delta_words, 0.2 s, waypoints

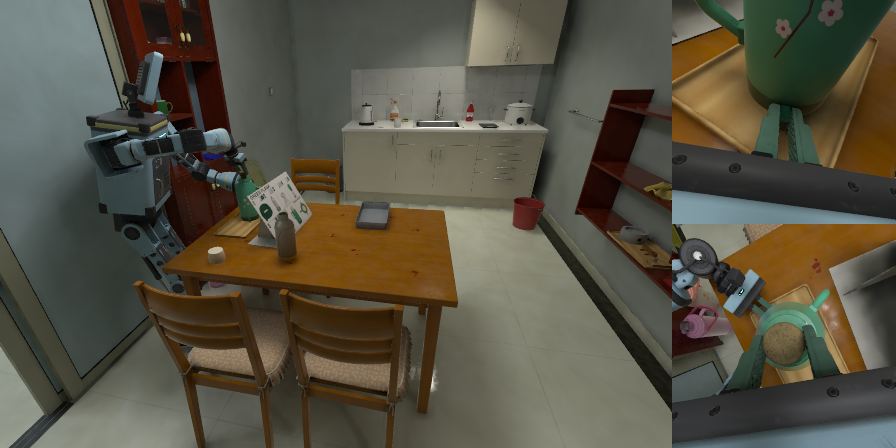R -542 527 1791, 19 91 38, 89 0 -46, 41. L -556 790 1862, 18 46 -87, -98 0 -21, 11. Base. Camera 1564, -1 44 90, 100 3 0

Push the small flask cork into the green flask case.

R down 13 tipaway 0 close 21 L right 0 tipaway 0 close 11
